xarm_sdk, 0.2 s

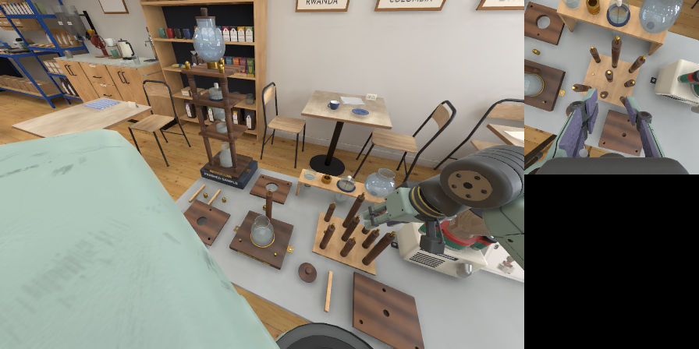R 607 46 230, 25 24 -94, 67 -74 -1, 45. Base. Head 48 42. Camera 212 62 615, 50 55 -67, 74 -67 0
arm.set_servo_cartesian([607.1, 45.7, 229.9, -179.7, -20.3, 42.1])
arm.set_gripper_position(322)
base.move(0.0, 0.0, 0.0)
head.move(47.7, 41.8)

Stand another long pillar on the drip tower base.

arm.set_servo_cartesian([626.3, 15.6, 232.4, -180.2, -20.1, 40.5])
base.move(-0.1, 0.1, 0.0)
head.move(47.6, 41.8)
